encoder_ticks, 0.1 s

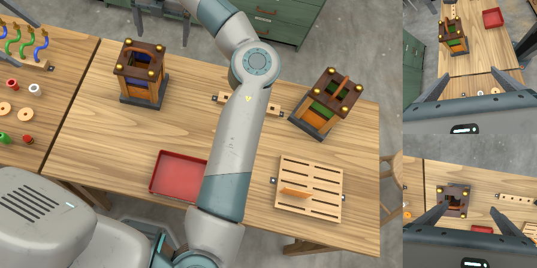R joints 105 7 -91 64 -77 98 -122, 696 4 295, 0 0 -100, 0 -100 0, 128. L joints 71 67 -46 97 113 -95 -56, 565 378 289, 8 -56 -83, -100 -2 -8, 128. Torso joints 700. Base. Camera 74 -196 1053, 41 2 -91, 22 -97 8
3242,2131,1017,2777,1169,3158,655,128,2860,2811,1520,3157,3338,966,1412,128,700,0,0,2048

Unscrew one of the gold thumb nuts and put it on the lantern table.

3242,2132,1016,2778,1169,3157,655,128,2942,2741,1426,3122,3301,944,1331,128,700,0,0,2048
